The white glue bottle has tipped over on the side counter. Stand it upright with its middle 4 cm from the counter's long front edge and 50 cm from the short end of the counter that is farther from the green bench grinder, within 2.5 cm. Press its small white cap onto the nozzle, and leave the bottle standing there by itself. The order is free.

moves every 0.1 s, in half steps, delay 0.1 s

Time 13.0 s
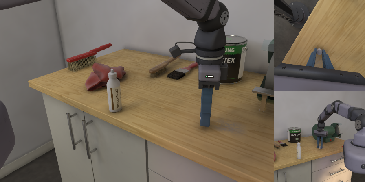C524 R541590399500600500518499598024e485487357

R412430540498442499500
R406432540498438499500
R405432539497438500500
R405434539497440500500
R403436541499442502500
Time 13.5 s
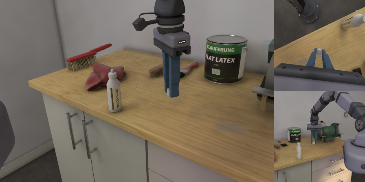C524 R517572409503600501465500594024e469466359

R399440543499442502500
R398444542499442502500
R401454541498446503500
R409468540498454503500
R426484533499462502500
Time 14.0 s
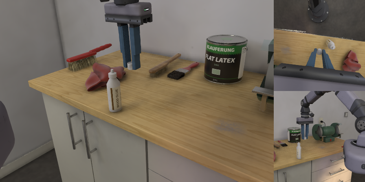C524 R490556421502600501421501561024e454455359

R448496524499474502500
R468504514500484503500
R485508507500492503500
R496508502
R499504502
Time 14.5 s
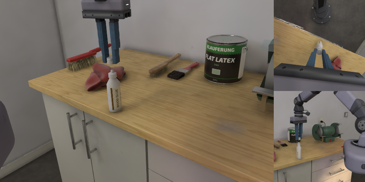C524 R477554426500600500409500542024e448455361

hold
hold
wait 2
R500502500
R500508500
R501512498
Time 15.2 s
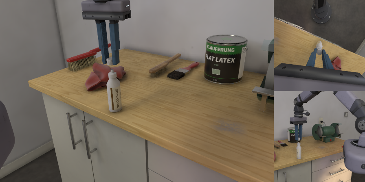C524 R477555427500600500409500542024e449455362

R501512498
R500510500
R500510500
R500512500
R500512500
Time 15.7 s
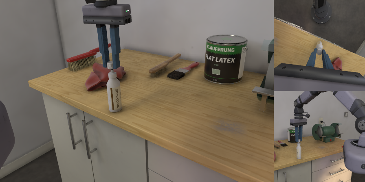C524 R477558426500600500409500542024e449456362

R500512500
R500510500
R500510500
R500510500
R500512500
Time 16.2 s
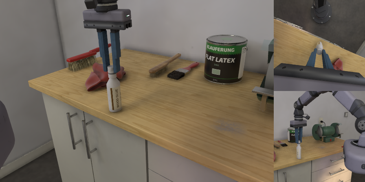C524 R477562426500600500409500542024e449457363

R500514500
R500518500
R502500501
R500500500
hold
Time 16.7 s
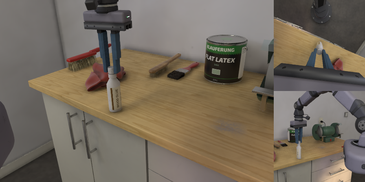C524 R478562427500600500409500542024e450458364

hold
hold
hold
R500494500
R498490499
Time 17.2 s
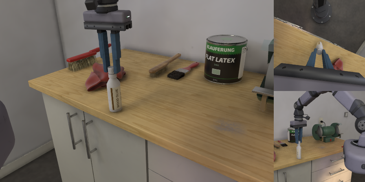C524 R477562426500600500409500542024e449457363

R500490500
hold
hold
hold
hold
R500504500
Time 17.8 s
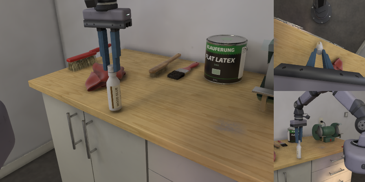C524 R477561426500600500409500542024e449457363

R500510500501500498532
R500510500
hold
hold
R498496499499500502530
